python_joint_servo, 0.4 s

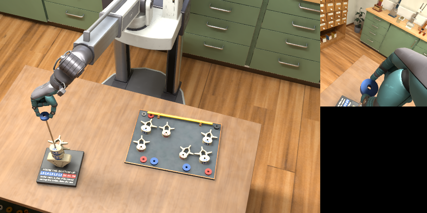R joints -3 111 270 -34 -86 83, 851 -62 389, 33 6 -94, 19 -98 0, 13, tips 16 23 122, 16 69 123, 7 33 75, -8 30 69, -17 31 61. Torso joints 630. Base. Camera 1570 564 1615, -58 -15 -80, -29 96 3
arm.servo_j([-0.044, 1.930, 0.270, -0.591, -1.506, 1.446])
arm.gripper.move(0.013)
arm.move_thumb(0.016, 0.023, 0.122)
arm.move_index(0.016, 0.069, 0.123)
arm.move_middle(0.007, 0.033, 0.075)
arm.move_ring(-0.008, 0.030, 0.069)
arm.move_little(-0.017, 0.031, 0.061)
torso.move(0.630)
base.move(0.000, 0.000, 0.000)

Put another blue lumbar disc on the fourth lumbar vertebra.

arm.servo_j([-0.044, 1.909, 0.264, -0.592, -1.489, 1.457])
arm.gripper.move(0.000)
arm.move_thumb(0.016, 0.030, 0.121)
arm.move_index(0.016, 0.064, 0.122)
arm.move_middle(0.007, 0.033, 0.076)
arm.move_ring(-0.008, 0.030, 0.067)
arm.move_little(-0.016, 0.031, 0.062)
